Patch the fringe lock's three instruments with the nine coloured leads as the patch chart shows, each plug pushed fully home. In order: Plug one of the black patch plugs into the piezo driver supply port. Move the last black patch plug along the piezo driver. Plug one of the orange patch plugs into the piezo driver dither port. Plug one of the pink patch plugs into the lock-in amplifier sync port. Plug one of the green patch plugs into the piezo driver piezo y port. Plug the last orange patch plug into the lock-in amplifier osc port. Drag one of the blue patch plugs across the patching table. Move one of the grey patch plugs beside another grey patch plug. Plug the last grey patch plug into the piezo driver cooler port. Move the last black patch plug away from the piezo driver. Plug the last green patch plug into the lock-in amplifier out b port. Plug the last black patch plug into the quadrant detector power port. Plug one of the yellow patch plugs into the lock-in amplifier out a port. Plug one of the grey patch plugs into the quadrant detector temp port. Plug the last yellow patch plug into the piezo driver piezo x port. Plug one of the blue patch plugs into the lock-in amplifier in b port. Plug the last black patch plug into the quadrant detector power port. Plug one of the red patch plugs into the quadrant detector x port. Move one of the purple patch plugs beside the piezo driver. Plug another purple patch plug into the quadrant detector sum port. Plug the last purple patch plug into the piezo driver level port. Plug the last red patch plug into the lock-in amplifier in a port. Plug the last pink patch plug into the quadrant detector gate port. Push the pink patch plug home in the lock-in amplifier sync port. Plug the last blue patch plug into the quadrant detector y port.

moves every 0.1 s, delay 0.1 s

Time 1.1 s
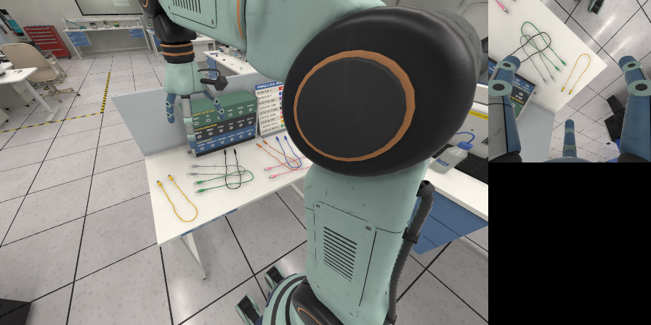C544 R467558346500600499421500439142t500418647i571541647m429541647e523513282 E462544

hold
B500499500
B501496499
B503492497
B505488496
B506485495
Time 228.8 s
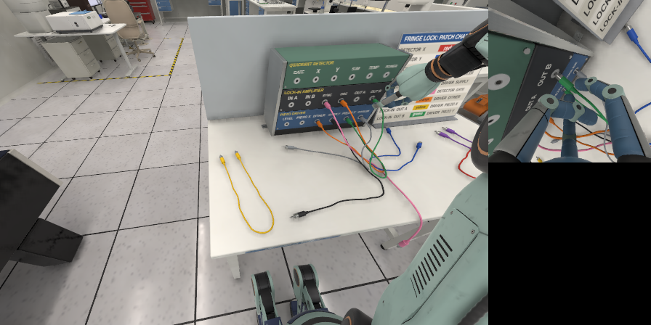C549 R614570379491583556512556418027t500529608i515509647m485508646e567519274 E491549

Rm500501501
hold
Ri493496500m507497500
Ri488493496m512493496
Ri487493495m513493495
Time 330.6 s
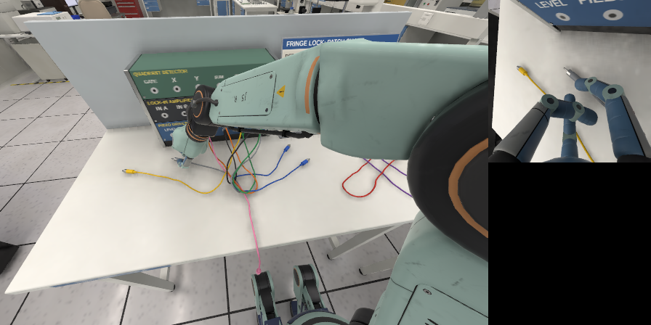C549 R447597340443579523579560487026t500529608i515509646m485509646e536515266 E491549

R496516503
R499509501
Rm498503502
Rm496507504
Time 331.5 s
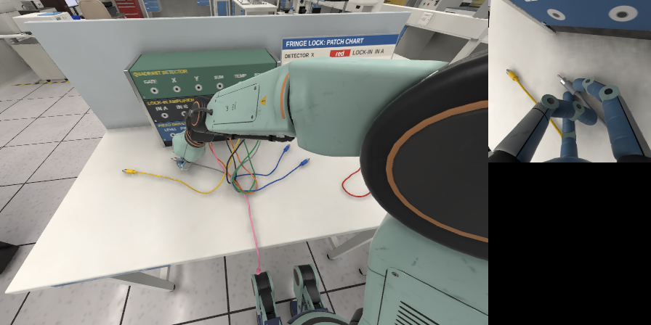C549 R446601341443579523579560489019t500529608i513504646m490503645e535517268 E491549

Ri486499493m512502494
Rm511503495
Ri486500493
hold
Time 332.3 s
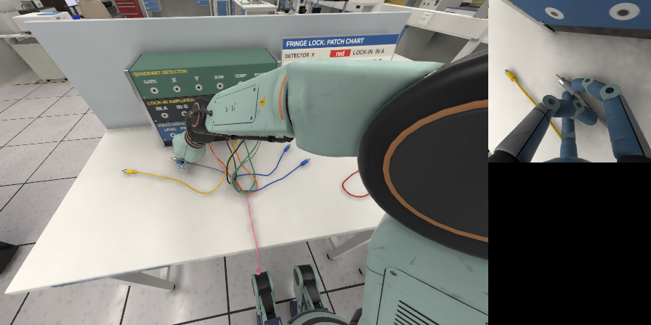C549 R446602341443579523579560488019t500529608i513505645m490503644e535516268 E491549

R500495498
R500494498
R500492497
R501488496
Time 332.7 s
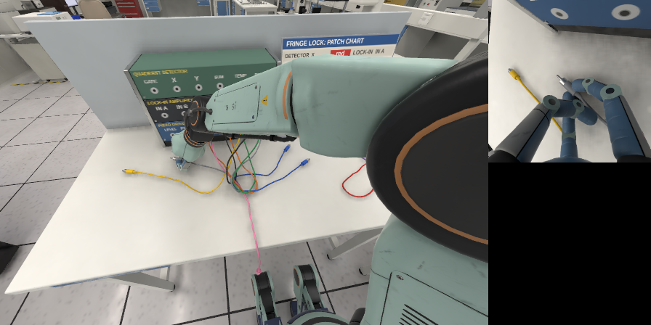C549 R446599340443579523579560488020t500529608i512505645m490504644e536516267 E491549

R504477491501502503500
R508468486502503507500
R512467485503504512500
R514472488504506515500
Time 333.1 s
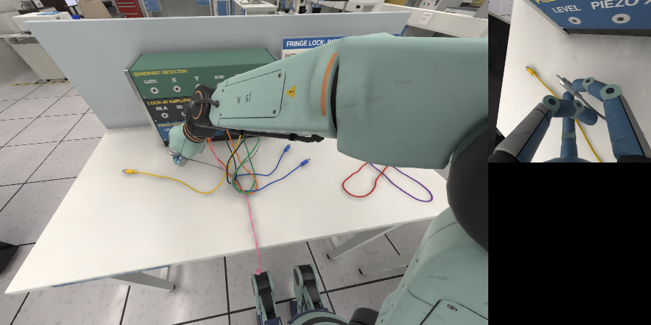C549 R448587335437572528572568487020t500529608i512505645m490504644e544511258 E491549

R514478491505508516500
R515481491506510514500
R519476490508514511500
R523469487508519509500
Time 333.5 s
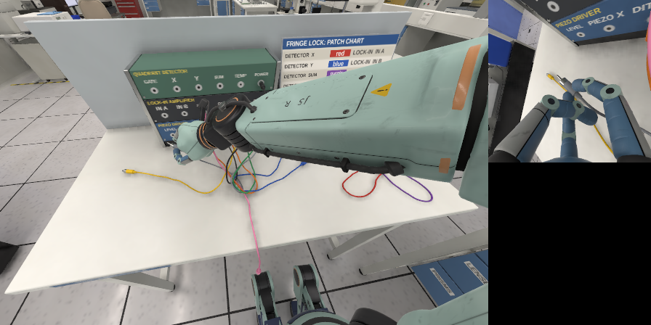C549 R455576332429555545554583485020t500529608i512505645m490504644e555508245 E491549

R528468488508522509500
R529469493508522510500
R528474502505522507500
R526481509501521504500
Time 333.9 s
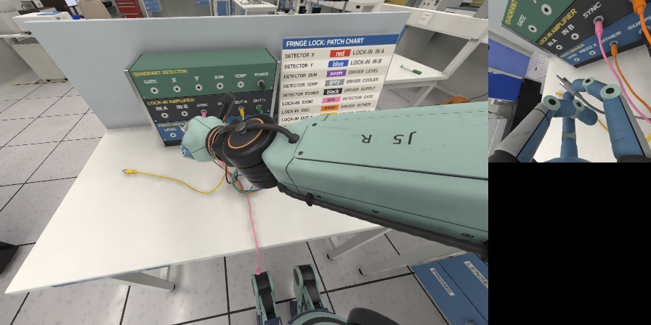C549 R468563330442540571537591479020t500529608i512505645m490504644e569508235 E491549

R522487511497518499500
R519488511493516497500
R523485513488518496500
R529482517484521496500
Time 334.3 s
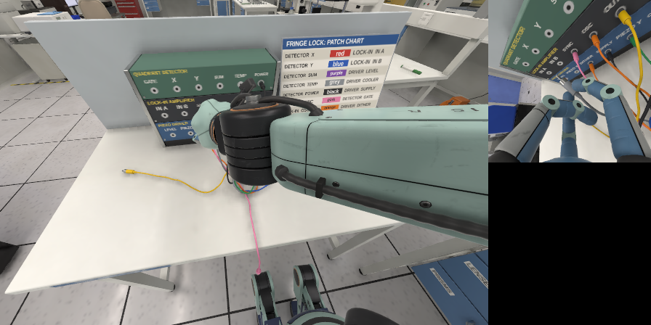C549 R479557335464549580531587461020t500529608i512506645m490504644e571508235 E491549

R533480520479523497500
R534480523476522498500
R529485529477517500500
R522493536483512501500
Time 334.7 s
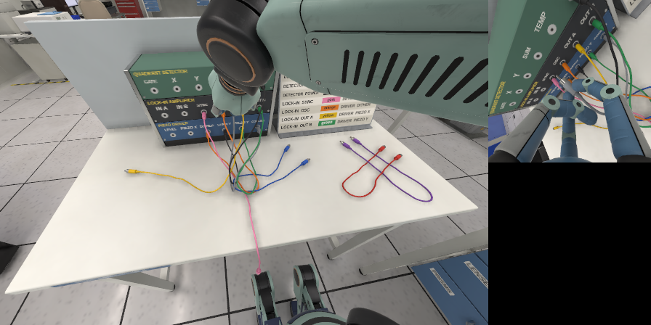C549 R494550344488574566517567428020t500529608i512506645m490504644e561507240 E491549

R514500535491507500500
R507504528497503500500
R502503515
hold
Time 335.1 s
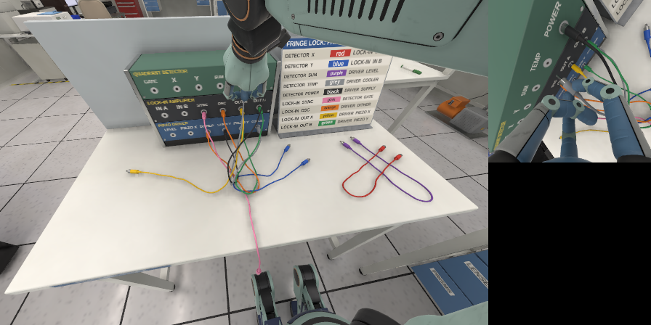C549 R498551355491580560512560421020t500529608i512506645m490504644e553508247 E491549

hold
hold
hold
R501500501
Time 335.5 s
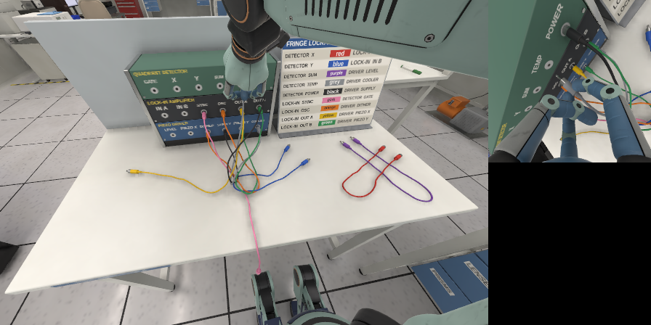C549 R498551356491579560512561421020t500529608i512506645m490504644e553508247 E491549

R500500506498500499500
R500500510496499499500
R499500512496499500500
R500499510497499500500
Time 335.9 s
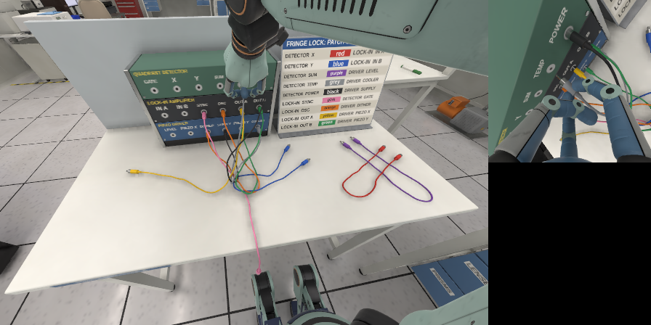C549 R498551359491582556513557419020t500529608i512506645m490504644e550509251 E491549

R500499508
R500500505
R500500504
R499500505
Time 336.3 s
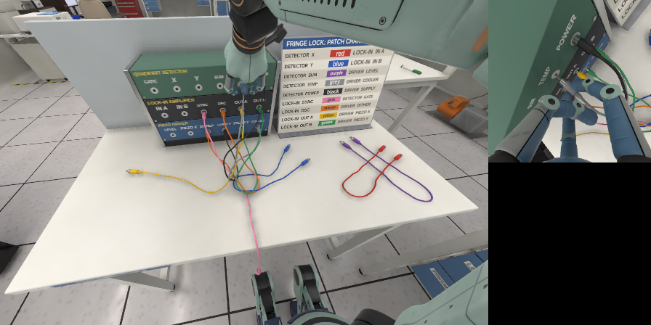C549 R497551362491583555513556418020t500529608i512506645m490504644e548509253 E491549

R499500507
R499500508
R499500506
hold
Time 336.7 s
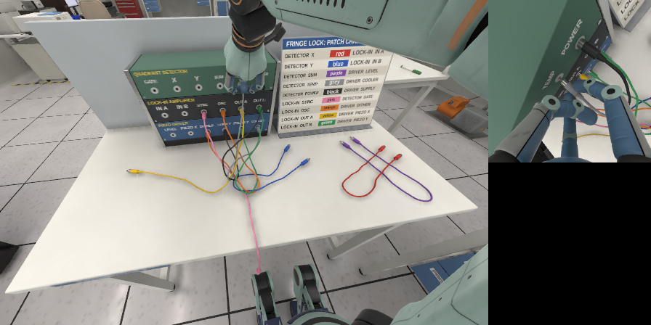C549 R497551364491583555513556418021t500529608i512508645m490507644e547510255 E491549

hold
hold
Ri493495500m508495498
Ri485490490m515491489
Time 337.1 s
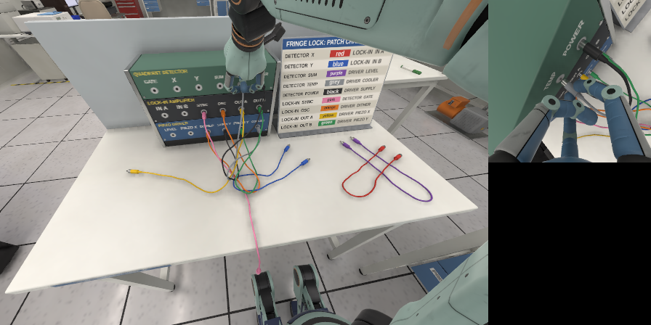C549 R497551364491583555513556418022t500529608i513508646m489506645e547510255 E491549

hold
Rm515492489
R500501503500500500500i485495491m514496492
Ri485496492m514497493
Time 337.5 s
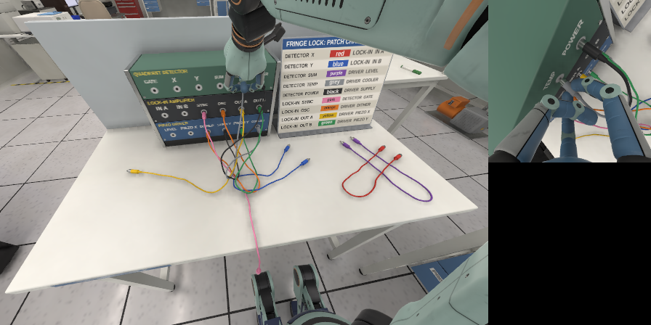C549 R497551364491583555513556418019t500529608i512504644m490502643e547510255 E491549

hold
R499500502
hold
hold
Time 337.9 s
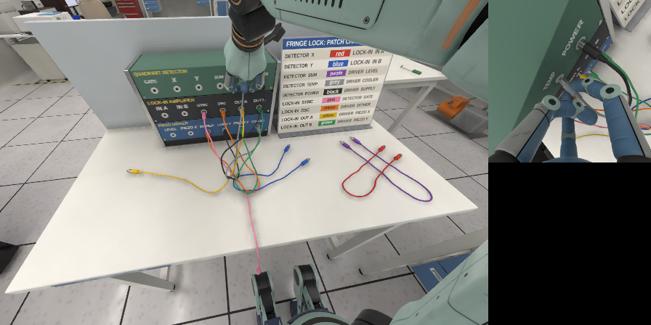C549 R497551364491583555513556418019t500529608i512504644m490503643e547510255 E491549

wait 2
R500500503
R500499505
R499500508
R499500509
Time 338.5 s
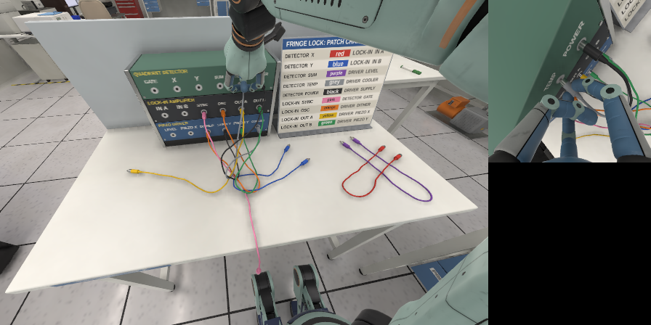C549 R497551365491583555513556418020t500529608i512506644m490504643e546510256 E491549

R499501508
R499502508
R499502508
hold
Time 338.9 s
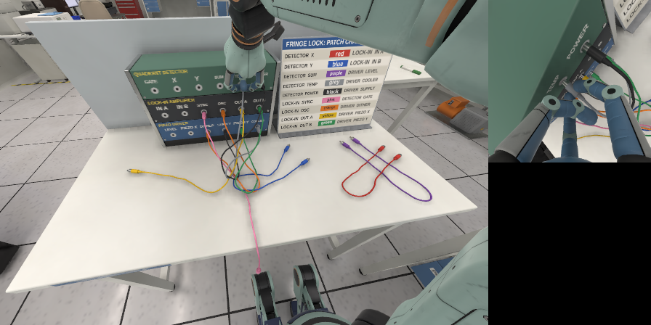C549 R497551366491583555513556418021t500529608i512507645m490506643e546511258 E491549

R499501505
hold
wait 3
Ri506503500m492504499
Ri508505499
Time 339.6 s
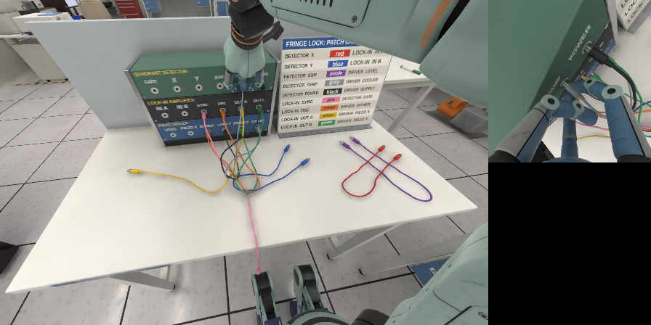C549 R497551367491583555513556418021t500529608i512508645m490506643e545511258 E491549

Rm492504499
Ri505503500m493504500
Ri499499502m499501503
Ri496497502m503499503
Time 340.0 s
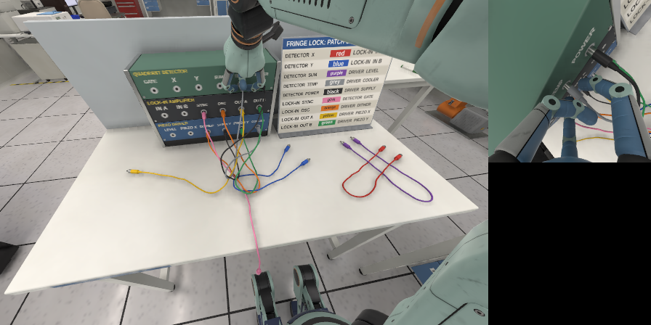C549 R497551367491583555513556418033t500529608i520512644m481510642e545511258 E491549

Ri496497502m505498502
Ri497498501m503498502
Ri498499501
hold
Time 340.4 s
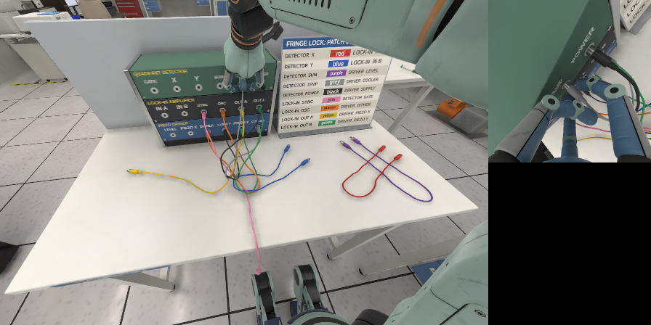C549 R497551367491583555513556418027t500529608i516509646m484509646e545511258 E491549

hold
R501490493
R502480484
R499476470502499499500
R491481461505496499500
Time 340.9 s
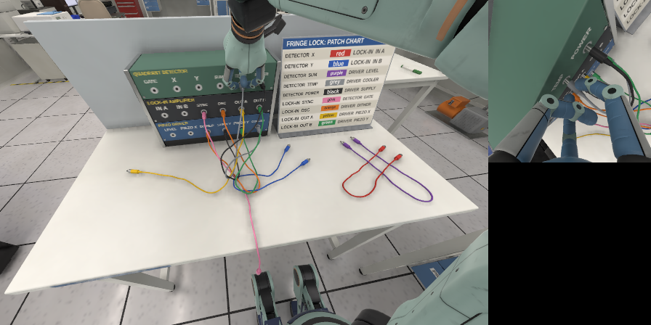C549 R497545362491583556513557419027t500529608i515509647m485508646e548509253 E491549

R476494461512491499500
R462508465518486500500
R454516468520482501500
R453518470520480503500
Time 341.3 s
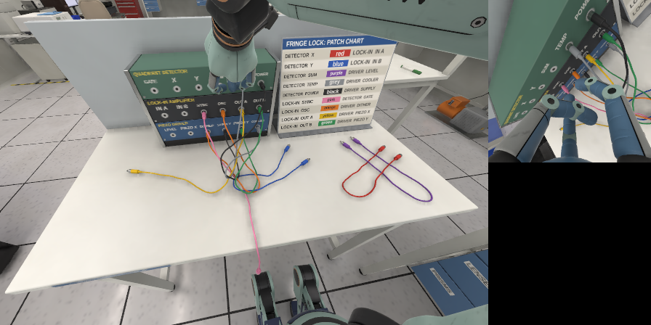C549 R482545345480567572528574439027t500529608i515509647m485508646e560508243 E491549

R453518471517478505500
R453519472515476506500
R459520478513479506500
R463521484510481505500
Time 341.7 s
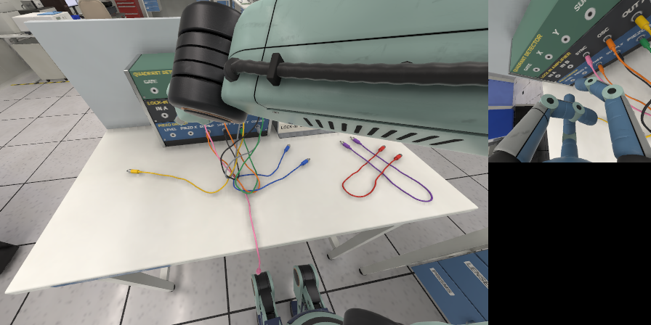C549 R464551335455548575536587466027t500529608i515509647m485508646e565508242 E491549

R461526488505480503500
R458531490500478501500
R455534492497476499500
R453535493495474497500
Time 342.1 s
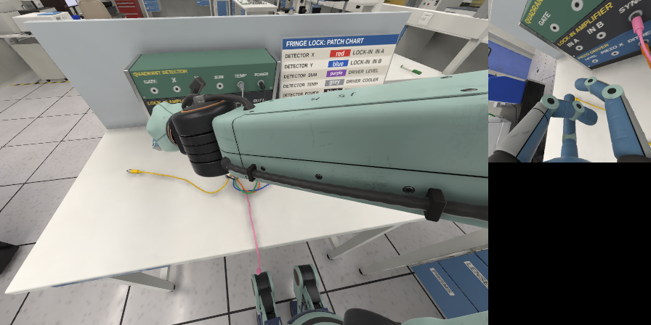C549 R446562328433543561541590482027t500529608i515509647m485508646e556508247 E491549

R456539496493474497500
R460541500492476497500
R468540504492479495500
R476537507492483491500
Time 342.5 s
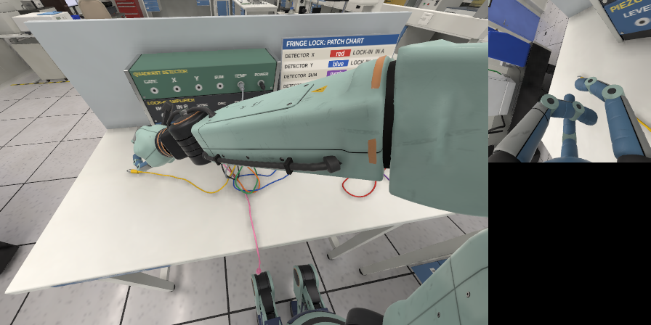C549 R427579325419551528551586490027t500529608i515509647m485508646e539513260 E491549

R484531508493488489500
R490524506495492490500
R495513504497495494500
R498504502
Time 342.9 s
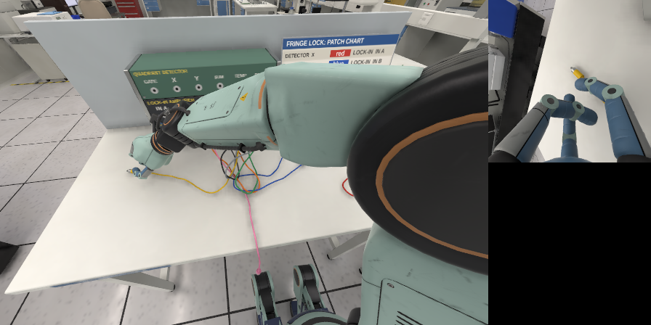C549 R421592327424564510564576492027t500529608i515509647m485508646e530518269 E491549

hold
hold
R494505503
R487510505
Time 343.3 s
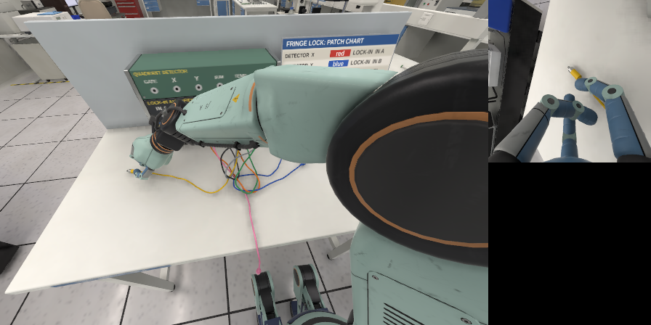C549 R421592327424565509564576492027t500529608i515509647m485508646e529519270 E491549

R484515505500499501500
R485517505
R490517503
R495514501
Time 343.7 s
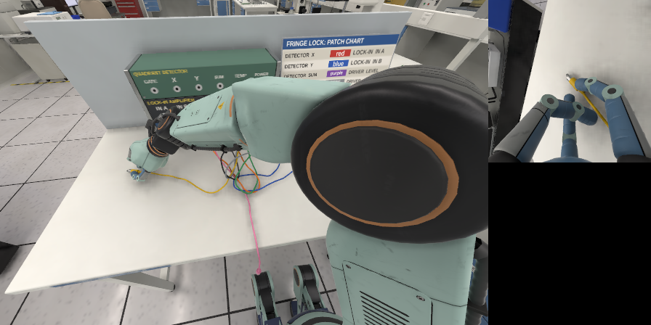C549 R414599329424564508564577493027t500529608i515509647m485508646e523523274 E491549

R499508500
Rm500503501
Ri501505502m501506502
Ri502509502m501510502
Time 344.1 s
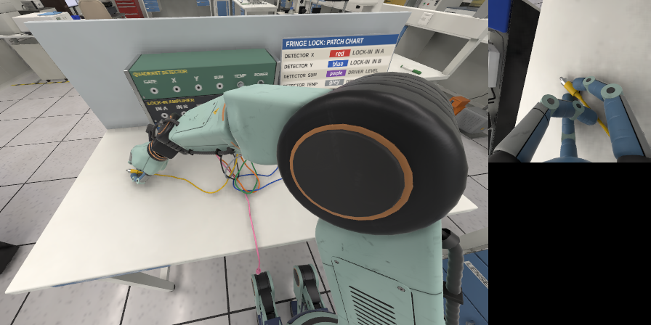C549 R414601330424564508564577493024t500529608i514506646m485505646e522523275 E491549

Ri490501500m512501500
Ri482495490m519496490
Rm517495490
Ri485498491m513499491
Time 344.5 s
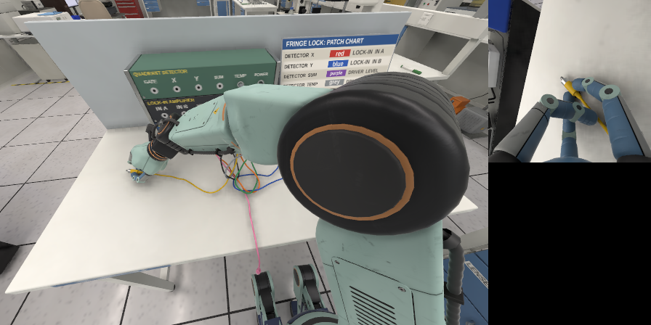C549 R414601329424564508564577493019t500529608i512504646m489504646e522524275 E491549

Ri485501493m513501494
hold
Ri486501494
R500501500
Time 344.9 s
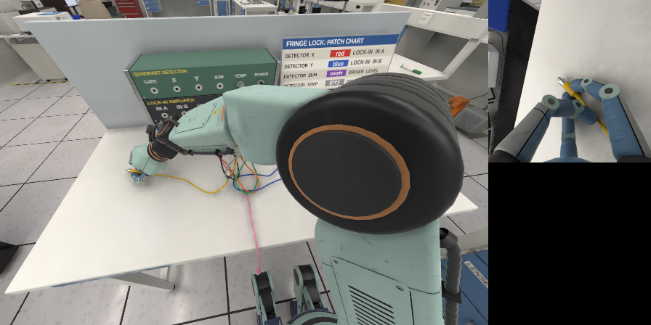C549 R414602329424564508564577493019t500529609i511504644m489503644e522524275 E491549

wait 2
R500499500
R500497500
R500494500
R500492500
